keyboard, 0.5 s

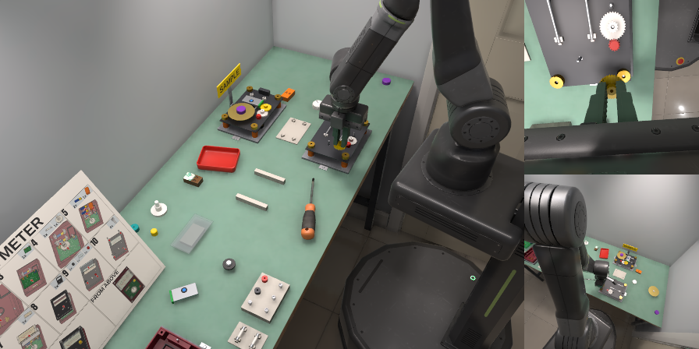R 164 854 905, 0 100 -1, 88 0 -48, 11. Base. Camera 947, -4 73 68, 100 5 0

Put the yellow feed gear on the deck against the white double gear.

> d45 f8 w67 x4
